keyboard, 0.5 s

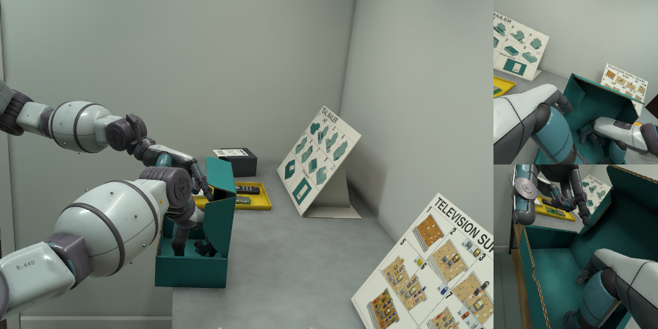R -70 596 1061, -1 100 1, 69 0 72, 39, tips 21 18 153, 21 99 155, 8 54 93. L -114 479 1167, 28 58 -77, -94 -1 -35, 83, tips 21 14 152, 22 -126 154, 9 -54 93. Base. Camera 1439, 3 31 95, 100 -8 0

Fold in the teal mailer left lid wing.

R> z8 thumb 2 -2 0 L> d41 f2 s18 q4 index -1 -6 -2
